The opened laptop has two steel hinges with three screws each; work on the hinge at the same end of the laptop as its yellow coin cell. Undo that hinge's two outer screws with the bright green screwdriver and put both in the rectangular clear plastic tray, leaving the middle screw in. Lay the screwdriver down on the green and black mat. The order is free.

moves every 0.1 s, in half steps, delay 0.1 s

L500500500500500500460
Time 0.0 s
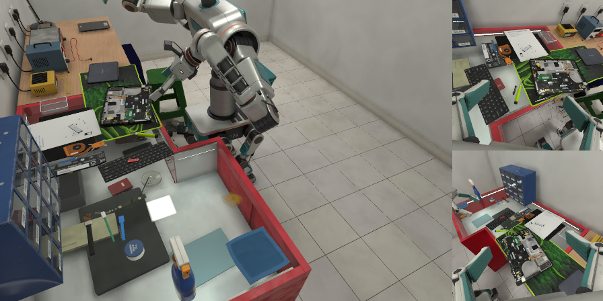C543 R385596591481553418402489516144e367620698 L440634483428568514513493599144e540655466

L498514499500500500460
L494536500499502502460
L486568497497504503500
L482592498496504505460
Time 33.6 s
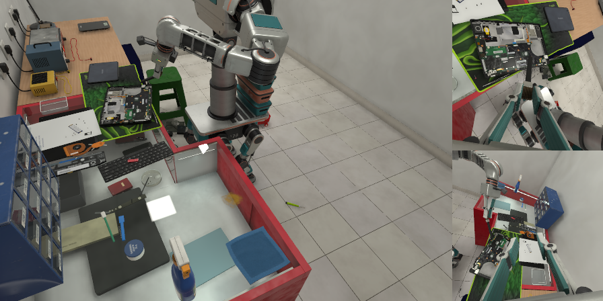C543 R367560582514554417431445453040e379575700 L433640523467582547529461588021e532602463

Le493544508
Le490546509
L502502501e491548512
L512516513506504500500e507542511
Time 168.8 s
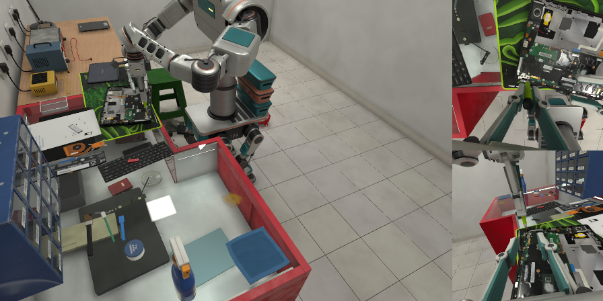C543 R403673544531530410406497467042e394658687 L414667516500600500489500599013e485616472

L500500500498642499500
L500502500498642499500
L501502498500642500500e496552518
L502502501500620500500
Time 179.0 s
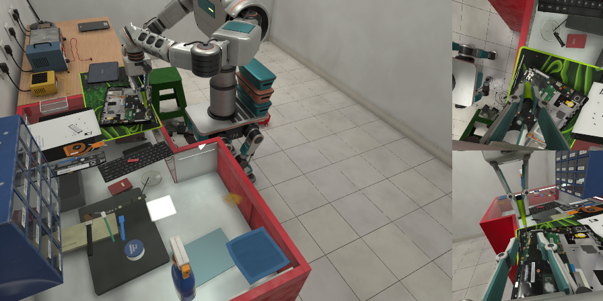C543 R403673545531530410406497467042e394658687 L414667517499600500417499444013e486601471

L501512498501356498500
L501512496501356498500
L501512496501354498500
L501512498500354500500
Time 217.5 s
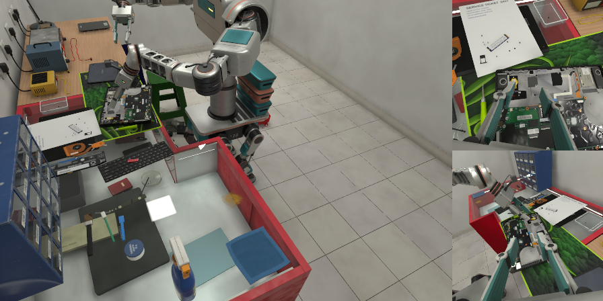C543 R376636596505550414400500495042e391624732 L383675519447585503509502600054e487619472

L629500472499510472500
L620504473499508474500
L609512476500508477500
L581528482500506483500
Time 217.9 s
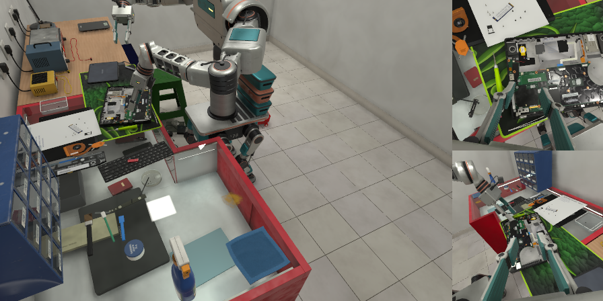C543 R376636596505550414400500495042e391624732 L405675514460592505515501599054e500615466

L551542489
L525548496500502494500
L510542497
L502530501
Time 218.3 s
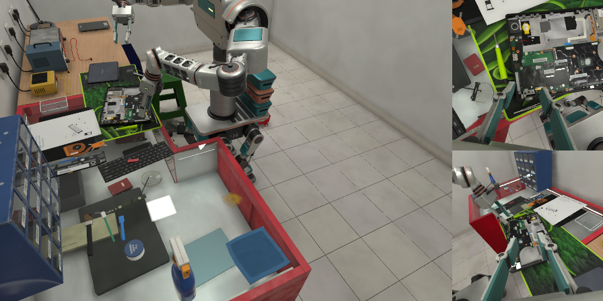C543 R376636596505550414400500495042e391624732 L414682512466594506517500599054e508615464

L500520500
hold
hold
hold
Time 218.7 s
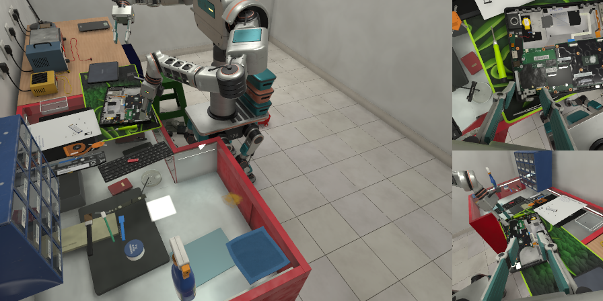C543 R376636596505550414400500495042e391624732 L414685512466594506517500599054e508617464

L500500500500500500460
L500502500500500500460
L498504499500500500460
L498506499500498500469
L499508497
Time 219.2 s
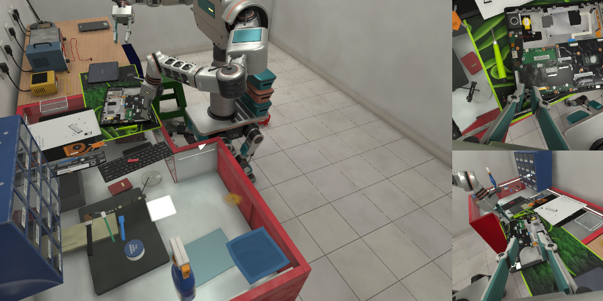C543 R376636596505550414400500495042e391624732 L414686512466594506517500599014e507617465

L499508497
L499508497
L500506500
L500506500
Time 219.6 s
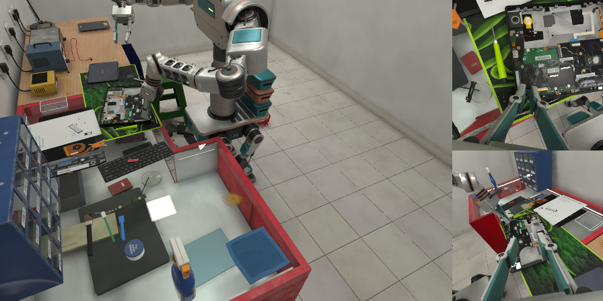C543 R376636596505550414400500495042e391624732 L414687512466594505516500599009e507618465

hold
L500504500
L500504500
L500506500
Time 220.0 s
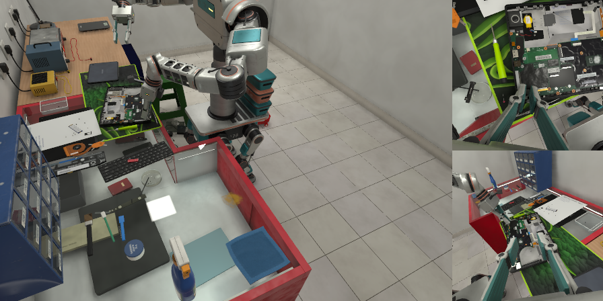C543 R376636596505550414400500495042e391624732 L414688512466594505516500599009e507618465

hold
L500504500
L500504500
L500506500
L500500500
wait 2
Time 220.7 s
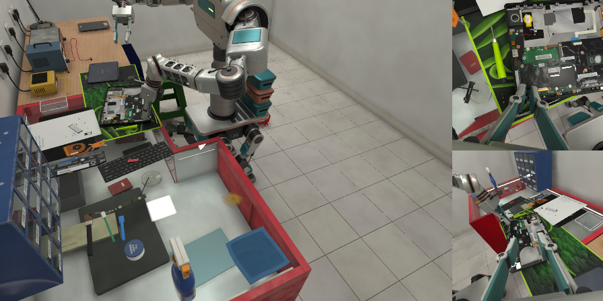C543 R376636596505550414400500495042e391624732 L414688512466594505516500599009e507618465

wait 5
L500502500501500498490
hold
hold
hold
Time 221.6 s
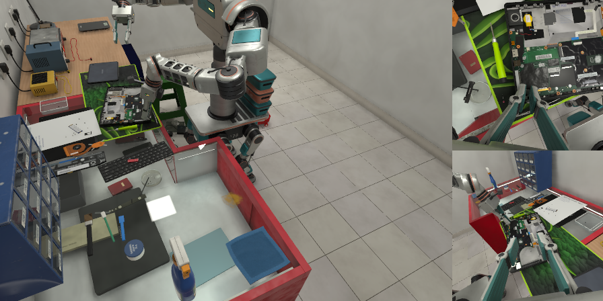C543 R376636596505550414400500495042e391624732 L414688512467594506516500599008e507618465

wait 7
L500500500
L500498500
L500496500
L498494499
L498492499
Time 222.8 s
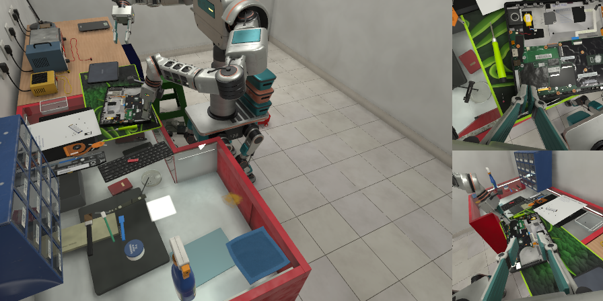C543 R376636596505550414400500495042e391624732 L414688512467594506516500599003e507618465

L500492500
L500494500
L495494502
L489494502
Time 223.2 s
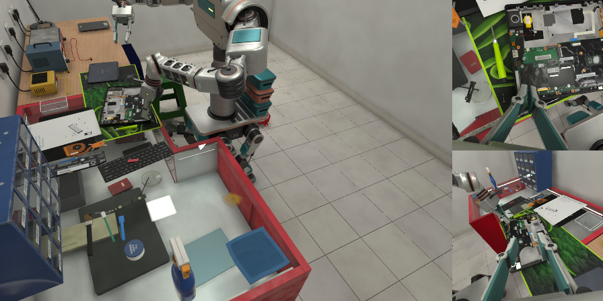C543 R376636596505550414400500495042e391624732 L414687512467594506516500599003e507618465

L479494505
L472494507
L462492510
L454488509499500502500
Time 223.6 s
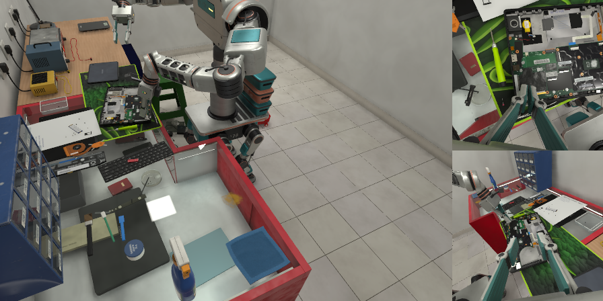C543 R376636596505550414400500495042e391624732 L411686513467594506516500599003e504618465

L444486514
L435482515501498504500
L419476519499496508500
L403470522500494513500
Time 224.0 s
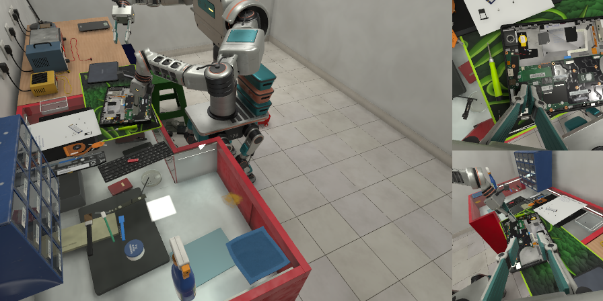C543 R376636596504550414400500495042e391624732 L402684515466594506516500599003e496618468

L388468528500494517500
L379470529501492522500
L373480528501490526500
L371490528500488530500
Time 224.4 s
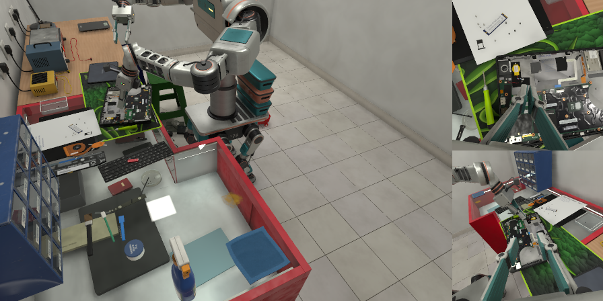C543 R376636596504550414400500495042e391624732 L384679519459591505512500599003e484618473

L370498530501488532500
L370500530500488534500
L370502530500488534500
L370502530500486534500
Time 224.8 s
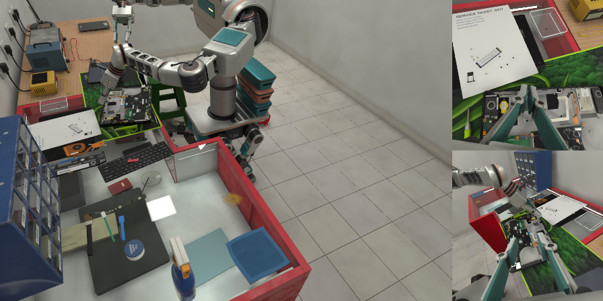C543 R376636596504550414400500495042e391624732 L362677524444583502506501600003e472623482

L370502530500486534500
L372502530500486534500
L373502528499488533500
L377504528499488532500
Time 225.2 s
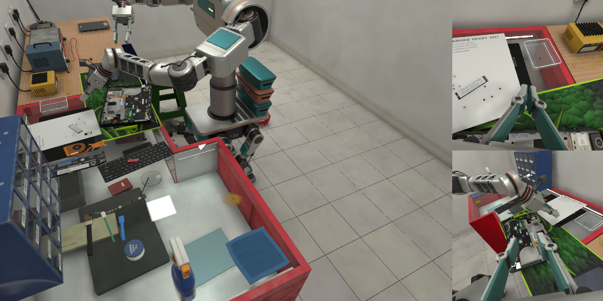C543 R376636596504550414400500495042e391624732 L339678529430571498497501600003e461629494

L391508526499490527500
L406512524501492522500
L421518518499494515500
L433522514
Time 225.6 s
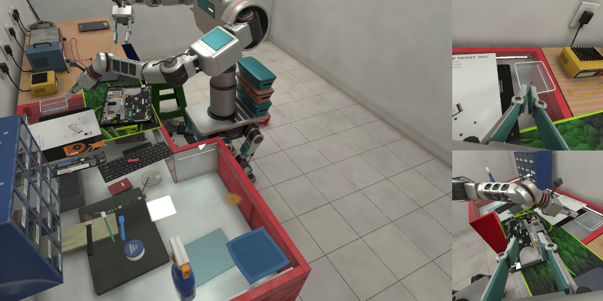C543 R376636596504550414400500495042e391624732 L320679534420560493491500600003e451632510

L443526511498498506500
L454524509
L471518504499500502500
L487508502
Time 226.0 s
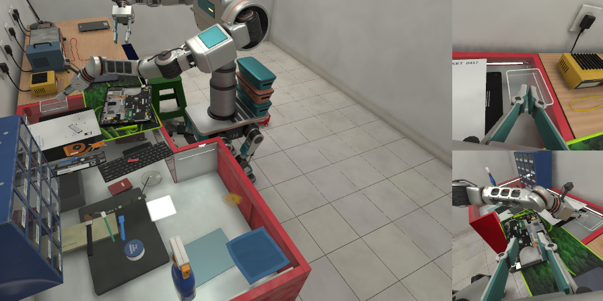C543 R376636596504550414400500495042e391624732 L309683537418557492490500599003e444631524

hold
hold
L496512501
L493522502
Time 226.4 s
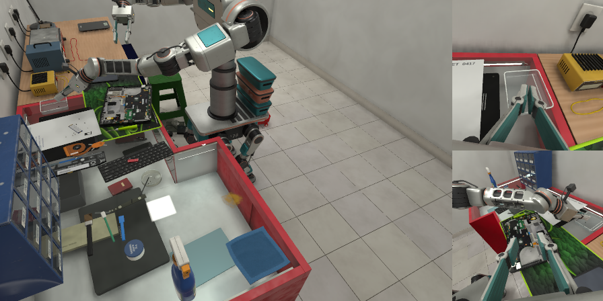C543 R376636596505550414400500495042e391624732 L308683537418556492490500599003e443631528

L492528504
L495524502
L497520501
L497518501
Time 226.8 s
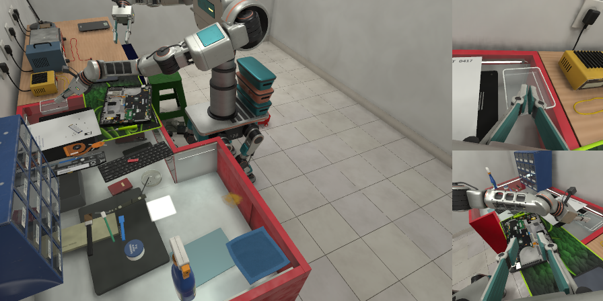C543 R376636596505550414400500495042e391624732 L307687537418556492490500599003e442631533

L498518499
L499516502
L500512500
L501506498500500500510
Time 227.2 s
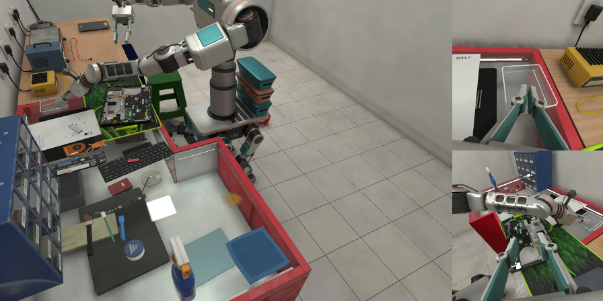C543 R376636596505550414400500495042e391624732 L306690537418556492490500599003e441632537

L500502500500500500508
hold
hold
hold
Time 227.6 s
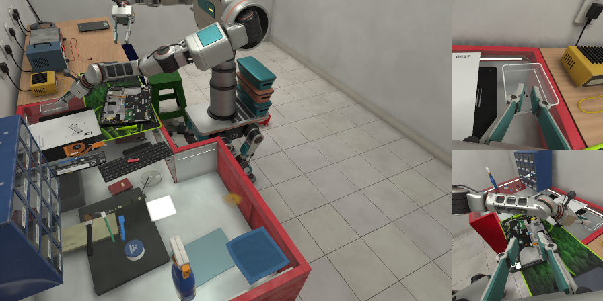C543 R376636596505550414400500495042e391624732 L306691537418556492490500599014e441632537

hold
hold
hold
L500486500
L500472500
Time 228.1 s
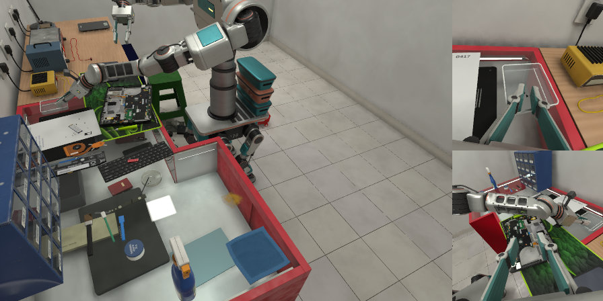C543 R376636596505550414400500495042e391624732 L306691537418556492490500599014e441632537

L506452500
L516440502501500498540
L535422504501500498540
L554410505501500496540
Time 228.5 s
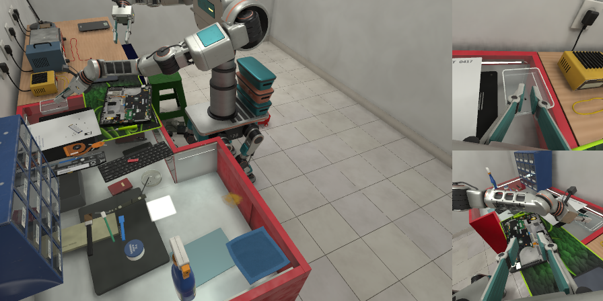C543 R376636596505550414400500495042e391624732 L307685538418557492490500599015e443631530

L575406506502500494540e540478389
L588408509501500492525
L594416511502500490500
L590424509502502490500
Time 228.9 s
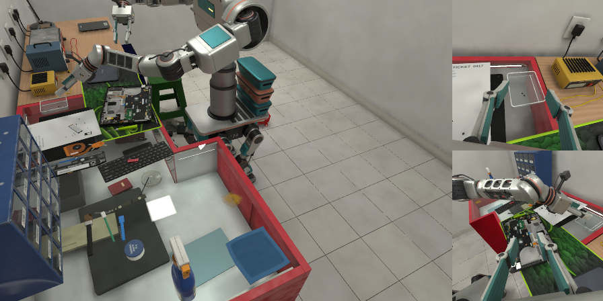C543 R376636596505550414400500495042e391624732 L318669538419559492489500599080e449628512

L576438508501502492500
L556454505500500494500
L532474505
L514488503501500496500
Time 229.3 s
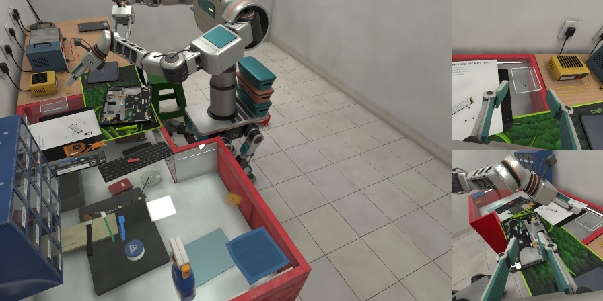C543 R376636596505550414400500495042e391624732 L332657540422562492490500599080e454624501

hold
hold
hold
hold
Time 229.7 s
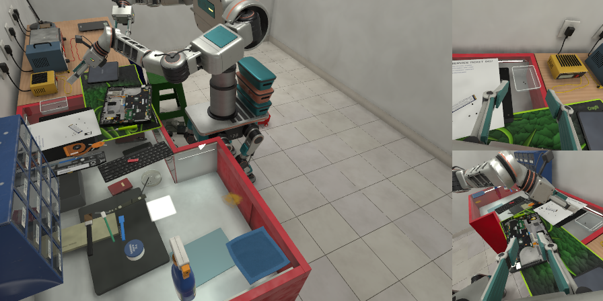C543 R376636596505550414400500495042e391624732 L334656540423563492490499599080e455623500

hold
hold
hold
hold
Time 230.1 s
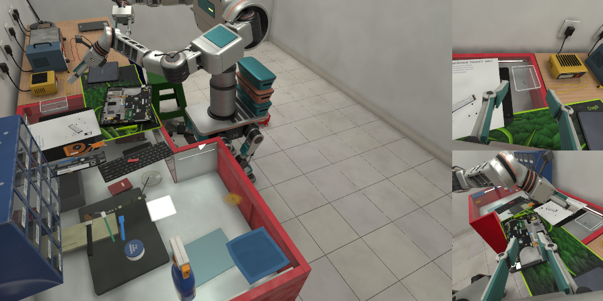C543 R376636596505550414400500495042e391624732 L334656540423563492490499599080e455623500

hold
hold
hold
hold
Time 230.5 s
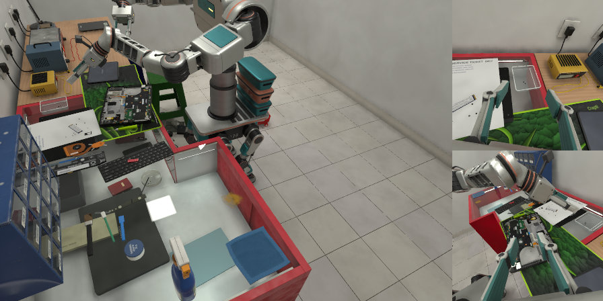C543 R376636596505550414400500495042e391624732 L334656540423563492490499599080e455623500

done
